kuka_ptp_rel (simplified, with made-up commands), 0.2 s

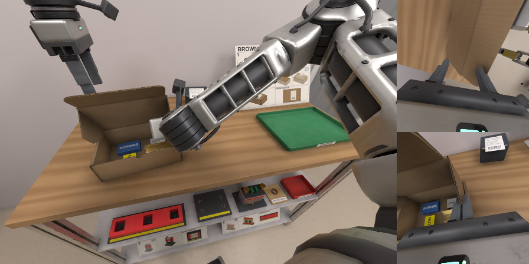R joints 115 26 -118 129 -138 83 118, 472 -89 974, 84 -5 -54, -7 -100 -1, 2. L joints 115 13 -91 60 -71 105 -44, 512 73 1104, 1 0 -100, -100 5 -1, 64. Torso joints 350. Base. Head -22 40. Camera 119 -32 1233, 71 -29 -64, -38 -93 0

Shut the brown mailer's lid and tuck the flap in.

R: GRIP(0.1)
L: PTP_REL {A1 -1.44, A2 1.71, A3 -0.11, A4 4.27, A5 0.74, A6 -0.60, A7 2.60}
L: GRIP(64.1)
